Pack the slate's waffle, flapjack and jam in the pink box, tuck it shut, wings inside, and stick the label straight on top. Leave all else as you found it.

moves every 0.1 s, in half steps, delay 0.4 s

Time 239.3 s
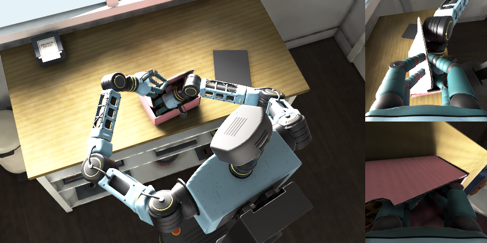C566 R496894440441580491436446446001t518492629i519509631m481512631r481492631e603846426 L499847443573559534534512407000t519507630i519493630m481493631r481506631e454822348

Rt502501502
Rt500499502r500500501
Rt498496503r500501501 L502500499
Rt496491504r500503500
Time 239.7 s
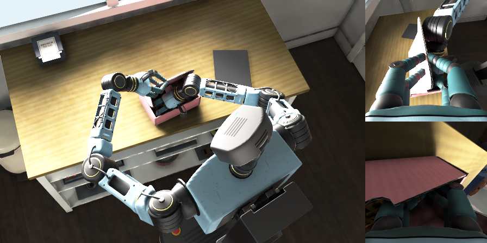C566 R496894440441580490436446445002t519491629i519509631m481512631r481492630e603846426 L499847443573559534534512407000t519507630i519493630m481493631r481506631e454822348

Rt496487504r500502500
Rt496489503r500500501
Rt499490502r500497501
Rt502491501r500495501
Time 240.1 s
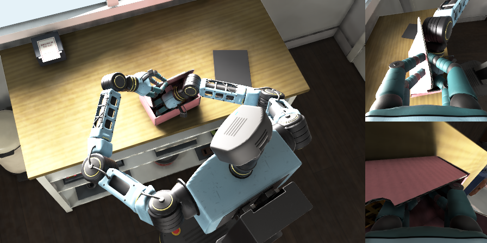C566 R496894440441580490436446445000t520495630i519510631m481512631r481492631e603846426 L499847443573559534534512407000t519507630i519493630m481493631r481506631e454822348

Rt504496500r500495501
R501502502500502500500t504501499r500499500
R501502504500506500500t503505498
R498502509498516499500t503508498r500502499
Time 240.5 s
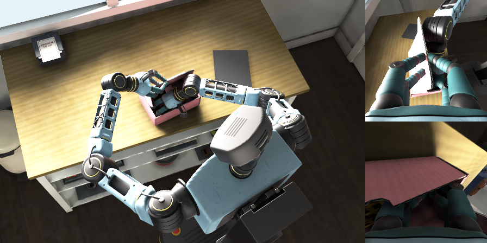C566 R496894440441580490436446445006t515488632i519510631m481512631r481494631e603846426 L499847443573559534534512407000t519507630i519493630m481493631r481506631e454822348

R495502512495526497500t502508499
R494500514495532497500t500505500
R494500516493538496500t498499501
R493500519493540498500t497496501
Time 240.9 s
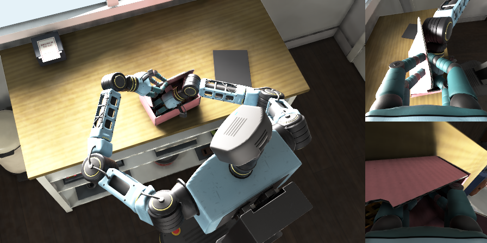C566 R496895440441580491435446446005t520488631i519510631m481512631r481490632e602846426 L499847443573559534534512407000t519507630i519493630m481493631r481506631e454822348

R493500519493540498500t498496501
R493500519492538500500
R496500520492538502500
R496500520493538504500t500499500
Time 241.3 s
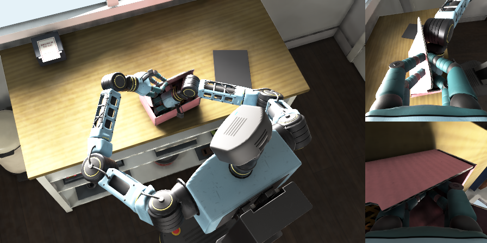C566 R495895443442581498427446458000t521495630i519510631m481512631r481492631e601847425 L499847443573559534534512407000t519507630i519493630m481493631r481506631e454822348

R496500520493540506500e493508492
R495500518495544506500t500499500r500500501
R495500518497546505500t500499500r500499501
R496500516497546505500t500499500
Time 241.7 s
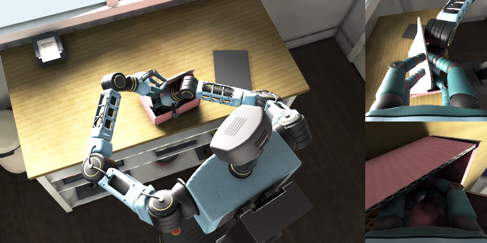C566 R494895446442581506420445477002t519491631i519510631m481512631r481492631e600848423 L499847443573559534534512407000t519507630i519493630m481493631r481506631e454822348

R496500514499544504500r500497502
R497500511499536504500r500496502
R498500507501526504500t500501500
Rr500496501
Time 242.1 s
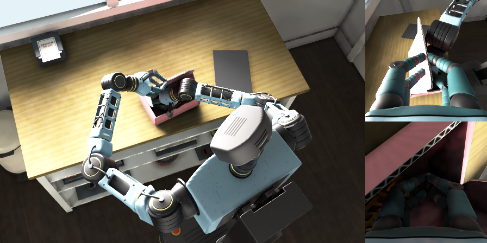C566 R493895450443580517418442498003t519490631i519510631m481512631r481493631e599850422 L500847443573559534534512407000t519507630i519493630m481493631r481506631e454822348

Rr500496500
R500500500500502500500r500497500
Rr500497500
Rr500497500
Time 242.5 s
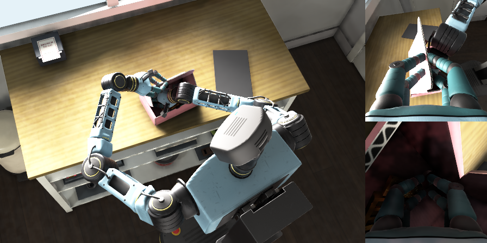C566 R492895452446579528421440515003t519490631i519510631m481512631r481493631e597852419 L499847443573559534534512407000t519507630i519493630m481493631r481506631e454822348

R502498499r500496501
R503496497501498502500r500496502
R505494494501494502500r500499501
R508490491500486506500r500501501
R511486486499476511500r500503500
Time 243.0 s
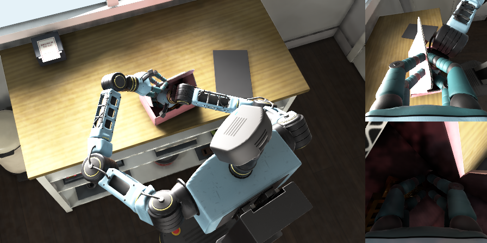C566 R492895452446579530422440517002t519491631i519510631m481512631r481492630e596852418 L499847443573559534534512407000t519507630i519493630m481493631r481506631e454822348

R516476483503468516500r500502500
R521466479504462522500
R525458480508460527500r500499500
R527454479509460531500
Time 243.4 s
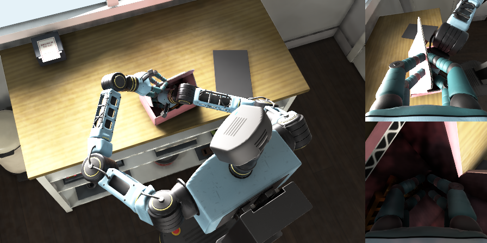C566 R493894451444578528422439514002t519491631i519510631m481512631r481491631e598852418 L499847443573559534534512407000t519507630i519493630m481493631r481506631e454822348

R528452481512460532500
R527450479512458532500
R537448478506460527500
R553446476497462520500
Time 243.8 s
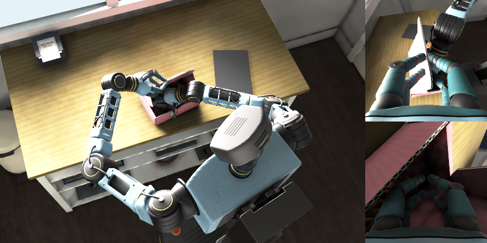C566 R495889448431570517429430497002t519491631i519510631m481512631r481492631e607851420 L499847443573559534534512407000t519507630i519493630m481493631r481506631e454822348

R574446474488468508500
R591446471479472498500
R602448470472478490500
R607450472466484485500
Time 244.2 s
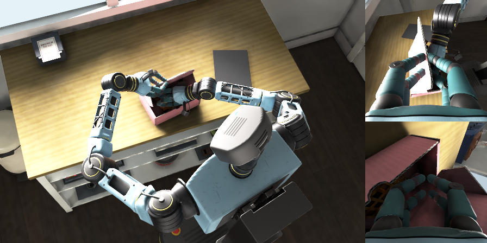C566 R500881445418557504443420479002t519491631i519510631m481512631r481492631e618847423 L499847443573559534534512407000t519507630i519493630m481493631r481506631e454822348

R598456479462496484500
R581464490460510485500
R563474502461522487500
R553482509462530486500
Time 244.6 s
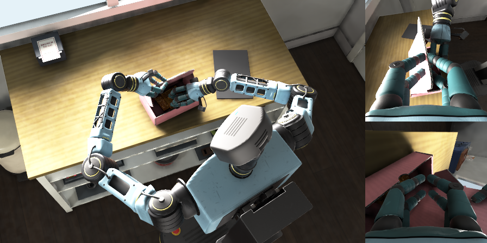C566 R514873440419557486446418480002t519491631i519510631m481512631r481492631e630838426 L499847443573559534534512407000t519507630i519493630m481493631r481506631e454822348

R548484513462532486500
R546486513462534486500
R546486513464536486500
R546486513465536488500
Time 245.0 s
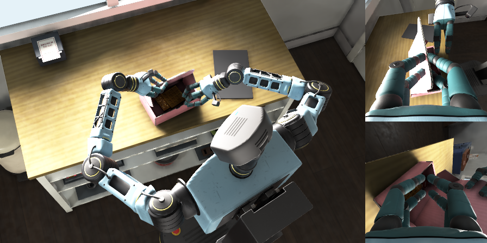C566 R527868439422559478439421500002t519491631i519510631m481512631r481492631e641830426 L500847443573559534534512407000t519507630i519493630m481493631r481506631e454822348

R546484513465536488500
R546484513465536488500
R546484513464536486500
R545484512465534488500
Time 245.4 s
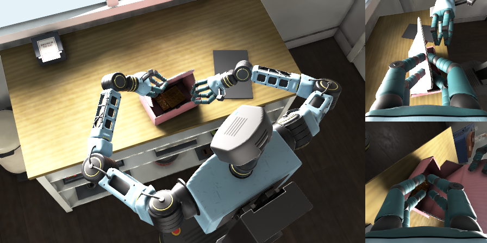C566 R534865441423561481436428527002t519491631i519510631m481512631r481492631e647824424 L500847443573559534534512407000t519507630i519493630m481493631r481506631e454822348

R544486514465534488500
R541486517465534488500
R536486523464536486500
R533486526464536486500
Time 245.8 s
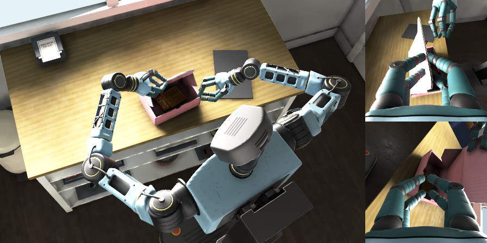C566 R541863444424563484440440553002t519491631i519510631m481512631r481492631e652817423 L500847443573559534534512407000t519507630i519493630m481493631r481506631e454822348

R529488529465536488500
R528488531465536488500
R527488534465536488500
R526488532465536488500
